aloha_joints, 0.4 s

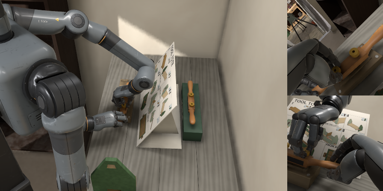R joints -11 12 -61 81 -82 -82 140, 388 -55 65, 69 -7 -72, 51 -66 55, 21, tips 17 28 124, 25 63 125, 6 66 125, -13 41 65. L joints 82 -1 -122 42 -67 88 -8, 461 -5 77, 0 1 -100, 47 -88 0, 14, tips 17 -31 123, 25 -61 124, 6 -62 124, -14 -43 56. Torso joints 802. Base. Camera -188 -747 1063, 53 50 -69, 69 -72 0
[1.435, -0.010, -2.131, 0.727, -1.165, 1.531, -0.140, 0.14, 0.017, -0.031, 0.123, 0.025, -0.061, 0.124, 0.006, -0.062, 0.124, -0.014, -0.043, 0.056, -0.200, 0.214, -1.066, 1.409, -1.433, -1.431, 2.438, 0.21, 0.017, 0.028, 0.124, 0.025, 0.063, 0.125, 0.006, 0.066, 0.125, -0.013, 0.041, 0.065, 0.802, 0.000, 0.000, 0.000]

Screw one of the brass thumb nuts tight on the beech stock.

[1.431, -0.003, -2.121, 0.721, -1.147, 1.542, -0.108, 0.18, 0.017, -0.029, 0.124, 0.025, -0.063, 0.124, 0.006, -0.064, 0.124, -0.013, -0.042, 0.057, -0.200, 0.214, -1.066, 1.410, -1.433, -1.431, 2.438, 0.19, 0.017, 0.030, 0.123, 0.025, 0.063, 0.125, 0.006, 0.065, 0.124, -0.013, 0.041, 0.064, 0.802, 0.000, 0.000, 0.000]
